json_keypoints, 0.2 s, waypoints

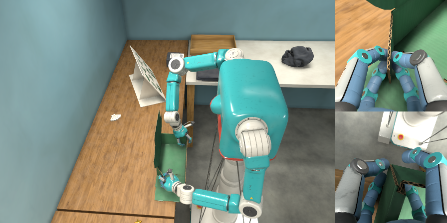R 283 -138 843, -36 -3 -93, 46 87 -20, 26, tips 0 -13 123, 27 0 123, 0 27 123, -18 0 124. L 397 139 861, 63 -68 -37, -37 -69 63, 0, tips 0 5 121, 8 0 121, 0 -8 122, -7 0 122. Base. Camera 249 984 2102, 9 -74 -67, -100 -8 -4
{"right": {"points": [326.9, -134.1, 955.1, 273.0, -157.5, 848.0, 293.9, -117.8, 838.5], "thumb": [0.0, -12.5, 123.0], "index": [27.4, 0.0, 123.0], "middle": [0.0, 26.8, 123.0], "ring": [-17.7, 0.0, 124.0]}, "left": {"points": [320.7, 220.0, 905.8, 393.1, 131.9, 867.2, 400.4, 145.6, 854.7], "thumb": [0.0, 5.3, 120.6], "index": [8.5, 0.0, 121.3], "middle": [0.0, -8.1, 121.6], "ring": [-6.9, 0.0, 122.2]}, "base": [0.0, 0.0, 0.000]}

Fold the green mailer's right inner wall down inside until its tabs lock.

{"right": {"points": [332.7, -131.6, 953.3, 275.1, -155.8, 848.7, 293.6, -118.4, 838.6], "thumb": [0.0, -7.9, 123.0], "index": [27.3, 0.0, 123.3], "middle": [0.0, 27.8, 123.4], "ring": [-16.4, 0.0, 122.8]}, "left": {"points": [320.7, 220.0, 892.8, 391.9, 132.4, 851.0, 399.0, 146.4, 838.5], "thumb": [0.0, -16.8, 103.0], "index": [-23.3, 0.0, 93.7], "middle": [0.0, 23.7, 92.7], "ring": [26.2, 0.0, 90.7]}}
